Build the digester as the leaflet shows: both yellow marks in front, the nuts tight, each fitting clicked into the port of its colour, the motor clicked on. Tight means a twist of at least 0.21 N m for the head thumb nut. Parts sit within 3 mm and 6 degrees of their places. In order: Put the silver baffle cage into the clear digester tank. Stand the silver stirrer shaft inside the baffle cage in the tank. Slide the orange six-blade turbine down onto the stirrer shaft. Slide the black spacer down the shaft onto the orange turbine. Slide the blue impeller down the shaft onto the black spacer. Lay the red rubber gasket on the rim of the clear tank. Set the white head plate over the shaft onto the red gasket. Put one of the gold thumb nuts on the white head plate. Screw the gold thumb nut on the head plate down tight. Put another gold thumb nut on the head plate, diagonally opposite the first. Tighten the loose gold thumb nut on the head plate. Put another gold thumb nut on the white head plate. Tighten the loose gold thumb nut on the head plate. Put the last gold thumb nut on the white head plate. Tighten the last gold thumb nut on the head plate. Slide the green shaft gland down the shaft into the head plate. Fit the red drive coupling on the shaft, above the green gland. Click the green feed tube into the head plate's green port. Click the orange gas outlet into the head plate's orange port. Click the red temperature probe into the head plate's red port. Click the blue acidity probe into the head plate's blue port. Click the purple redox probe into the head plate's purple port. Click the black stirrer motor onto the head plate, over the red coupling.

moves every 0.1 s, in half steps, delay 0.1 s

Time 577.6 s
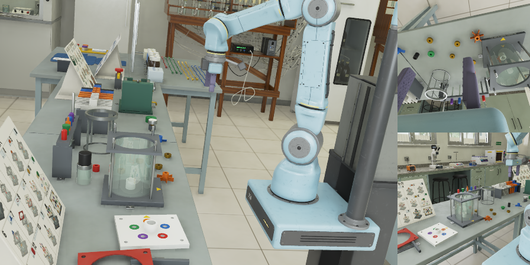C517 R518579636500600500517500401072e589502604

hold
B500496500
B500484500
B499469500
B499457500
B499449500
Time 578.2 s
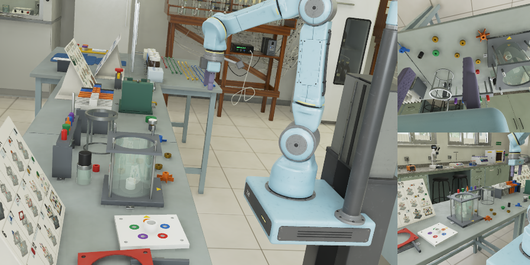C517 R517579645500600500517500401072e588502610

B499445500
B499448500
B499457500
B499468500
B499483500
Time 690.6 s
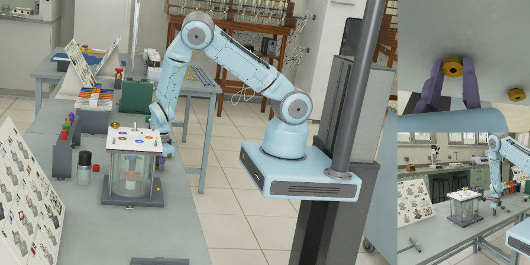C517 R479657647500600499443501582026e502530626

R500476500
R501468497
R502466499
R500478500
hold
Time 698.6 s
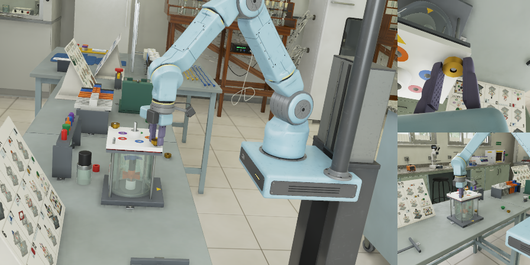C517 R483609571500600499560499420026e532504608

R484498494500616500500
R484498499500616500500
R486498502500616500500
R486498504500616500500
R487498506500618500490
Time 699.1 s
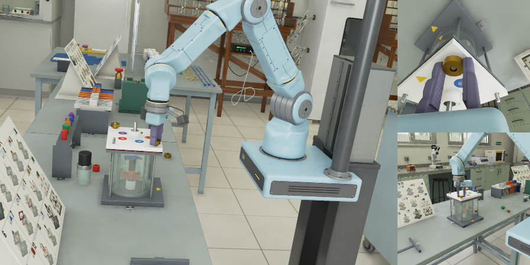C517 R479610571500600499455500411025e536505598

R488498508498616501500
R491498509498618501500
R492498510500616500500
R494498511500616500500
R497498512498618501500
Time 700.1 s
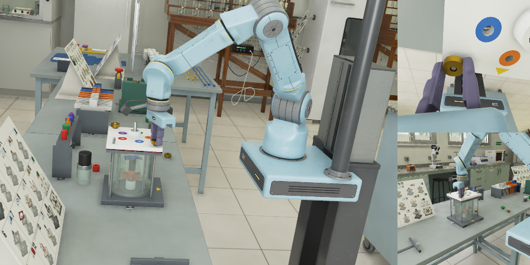C517 R480610576500600499456501590025e547513578

R503496503500580500500
R501496502500552500500
R497496503
R495496503498506501500
hold
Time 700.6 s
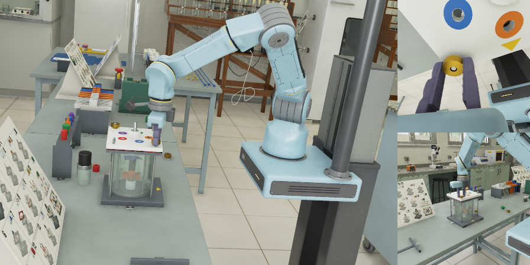C517 R481610577500600499507501600025e552517571

hold
R495496503500500500513
hold
hold
hold
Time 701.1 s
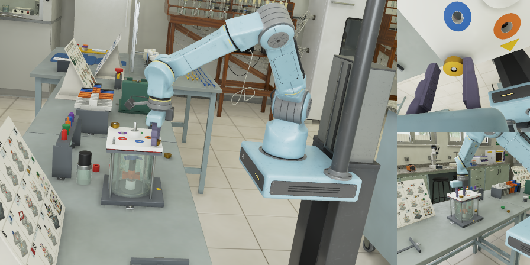C517 R481609577500600499508501600038e551517571

R502502504500494500500
R503504505500488500500
R500504504500470500500
R496502500500444500500
R488500497500418500500
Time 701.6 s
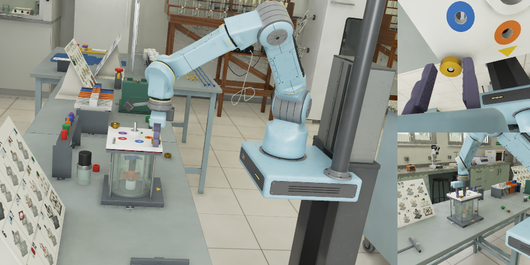C517 R481610578500600499490501600038e550516572

R486500493500398500500
R487500491500390500500
R488498488498388501500
R490500487498388501500
R493500485501388502500
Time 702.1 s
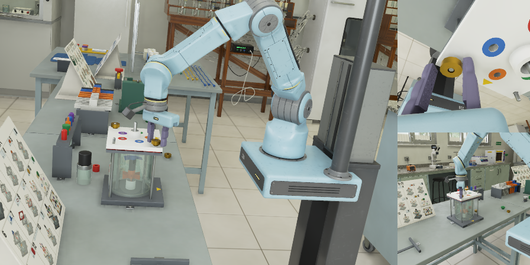C517 R477610575500600499411501546038e544511583

R499500483501388502500
R503498483500388500500
R504500485500388500500
R507500486500390500500
R512500488500386500500
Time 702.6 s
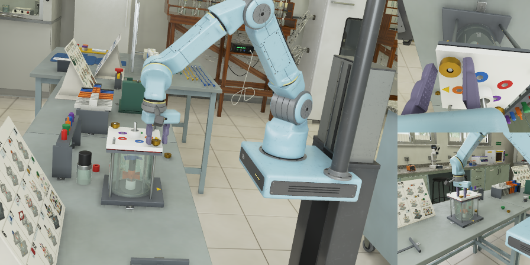C517 R477610571500600499417499444038e538508592

R513500490500388500500
R515498493501388502500
R516500497501388502500
R518500501500388500500
R516500506500388500500
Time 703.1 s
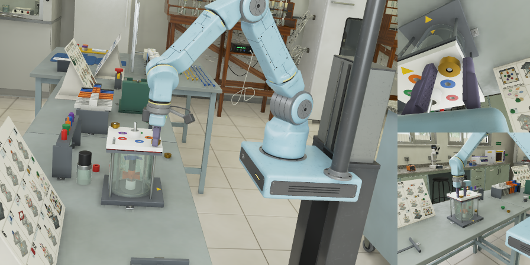C517 R481610569500600499510499401038e535505601

R515500508500388500500
R514500511500388500500
R510500513501388502500
R507500515501388502500
R503500516500388500500
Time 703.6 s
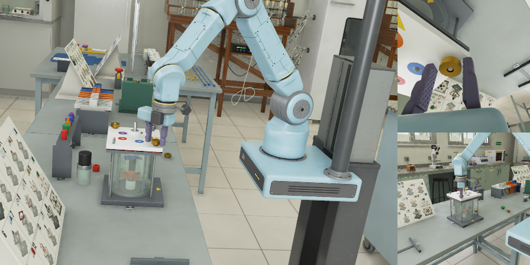C517 R485610572500600499592500461038e531503611

R499500518500386500500
R497502517500390500500
R495502513500392500500
R491500513500394500500
R488498512500394500500
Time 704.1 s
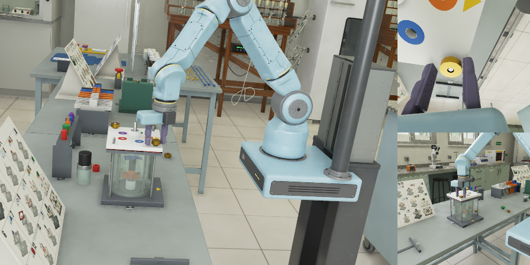C517 R484610576500600499578501562038e526504622

R486500509500400500500
R489502505500414500500
R491500500500436500500
R493500494500462500500
R497502493500482500479
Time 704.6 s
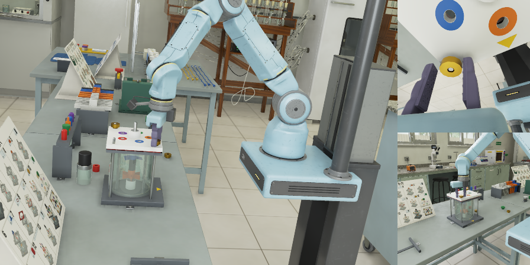C517 R481609578500600499512501599038e520508630

hold
R501500497
R499500498
hold
hold
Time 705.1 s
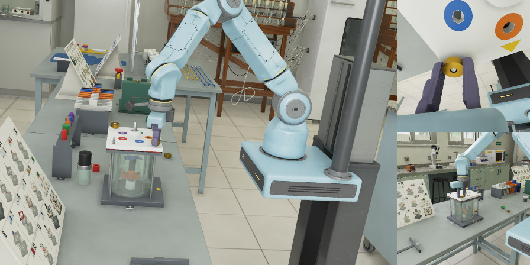C517 R481610577500600499507501600025e520508630

R501500497500510500500
R504500498500532500500
R505500497500558500500
R508500494500584500500
R510500493500602500500
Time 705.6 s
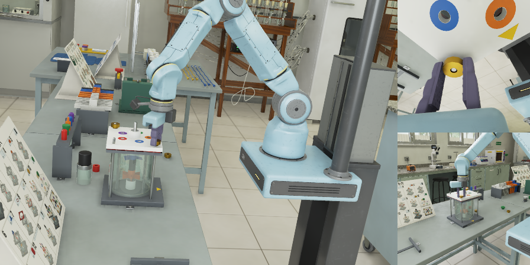C517 R482610577500600499538501592025e521507628

R508500490500610500500
R506500489500612500500
R505500487498612501500
R502500486498614501500
R498500486500616500500
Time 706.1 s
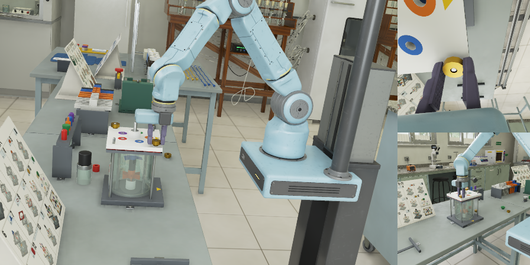C517 R484610574500600499599500514025e527504619

R496500486500614500500
R494500487500614500500
R492500488500614500500
R490500492500614500500
R488500492500612500500
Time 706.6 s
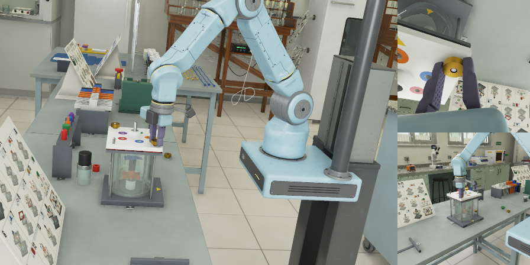C517 R483610571500600499558499419025e532504608

R487500495500614500500
R487500500500614500500
R487500501498614501500
R488500503500614500500
R490500507500614500500
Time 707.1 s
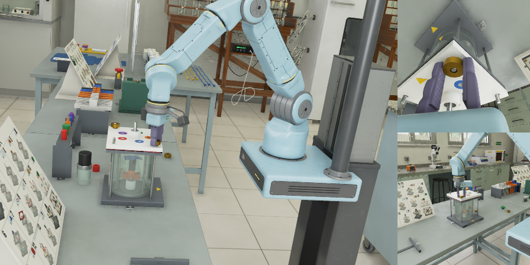C517 R480610571500600499456499410025e536505599

R491500509500614500500
R493500510499614498500
R496500511497612499500
R499500512500614500500
R503500512500612500500
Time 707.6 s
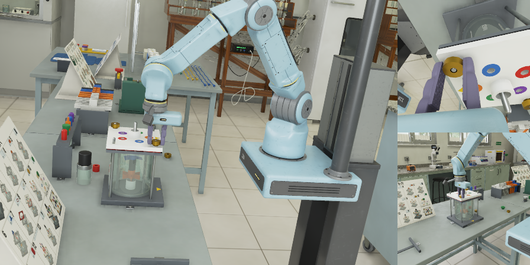C517 R478610573500600499400500497025e540508590

R505500511500614500500
R507500510499612498500
R510500508499612498500
R511500506499606498500
R510500502499584498500
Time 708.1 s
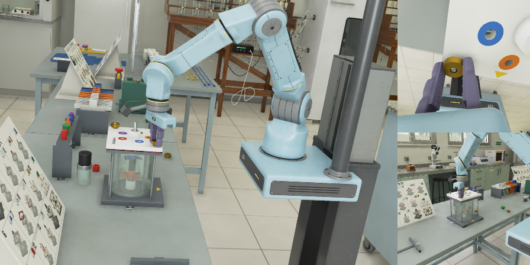C517 R479610576500600499450501586025e546512579

R507500501499558498500
R504500500500528500500
hold
hold
R502500499500498500513
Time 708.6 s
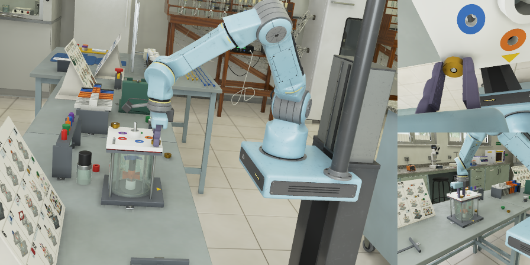C517 R480610577499600499484501599025e550515574

hold
hold
R501500497499500498500
R500500500499498498500
R497500503500490500500
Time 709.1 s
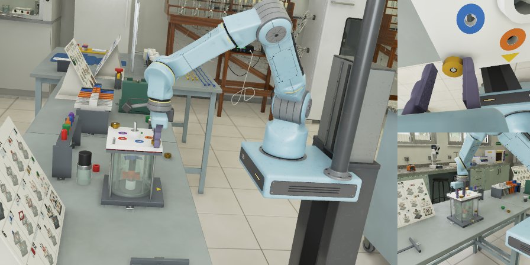C517 R481610577500600499484501599038e550515574

R494500507500476500500
R491500504500450500500
R488500499500424500500
R488500492500404500500
R489500490501392502500
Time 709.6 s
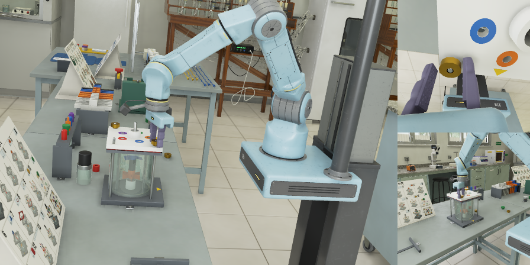C517 R479610577500600499442501581038e546512579

R491498486501390502500
R494498483500388500500
R497500484500388500500
R500500485500388500500
R504500485500388500500
